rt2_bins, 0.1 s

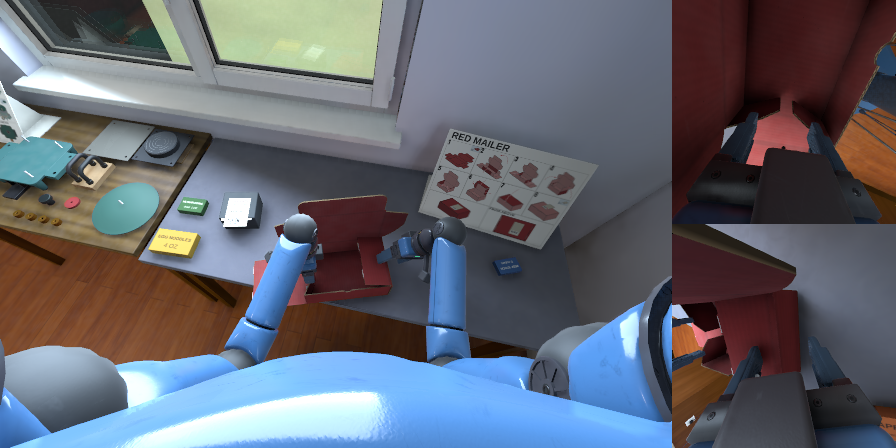R 432 -182 87, 11 47 -88, 16 -88 -45, 67. L 415 65 86, 0 0 -100, -100 -9 0, 72. Base. Head -2 59. Camera 95 -5 867, 51 -2 -86, -4 -100 0

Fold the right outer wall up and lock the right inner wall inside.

0 127 133 127 118 123 126 72 128 128 128 128 128 128 60 128 128 128 128 128
